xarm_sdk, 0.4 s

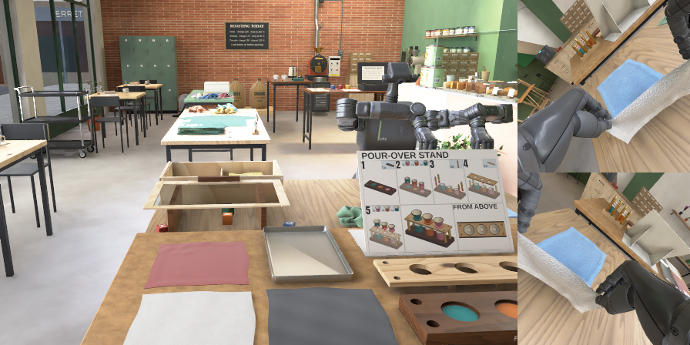R 556 22 950, 9 1 -100, 99 9 9, 0, tips 15 35 125, 21 51 126, 1 51 125, -12 46 122, -28 49 109. L 559 227 950, 9 -1 -100, -99 11 -9, 0, tips 16 -40 125, 22 -52 126, 5 -51 126, -12 -46 122, -28 -49 109. Base. Camera 2401 -760 1391, -97 3 -26, 3 100 0
right.set_servo_cartesian([556.2, 22.0, 949.9, 174.9, -0.2, 95.1])
right.set_gripper_position(1)
right.move_thumb(14.6, 35.5, 124.9)
right.move_index(21.2, 50.6, 125.7)
right.move_middle(1.4, 50.7, 125.5)
right.move_ring(-12.3, 46.5, 122.0)
right.move_little(-27.7, 49.1, 109.4)
left.set_servo_cartesian([558.8, 227.3, 949.9, -174.7, 0.1, -96.5])
left.set_gripper_position(0)
left.move_thumb(15.7, -39.7, 125.4)
left.move_index(22.2, -52.3, 126.3)
left.move_middle(4.6, -50.6, 125.5)
left.move_ring(-12.0, -46.2, 121.6)
left.move_little(-28.1, -48.9, 109.1)
base.move(0.0, 0.0, 0.0)

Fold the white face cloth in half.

right.set_servo_cartesian([559.8, 21.7, 951.5, 174.3, -0.1, 95.2])
right.set_gripper_position(0)
right.move_thumb(20.7, 79.4, 100.3)
right.move_index(17.9, 25.2, 112.9)
right.move_middle(4.7, 39.0, 118.5)
right.move_little(-27.0, 48.7, 109.3)
left.set_servo_cartesian([562.0, 227.8, 950.4, -174.2, 0.2, -96.5])
left.move_thumb(20.9, -85.3, 98.5)
left.move_index(17.6, -24.9, 111.8)
left.move_middle(5.5, -37.6, 118.6)
left.move_ring(-12.0, -46.4, 121.7)
left.move_little(-28.0, -48.8, 109.1)
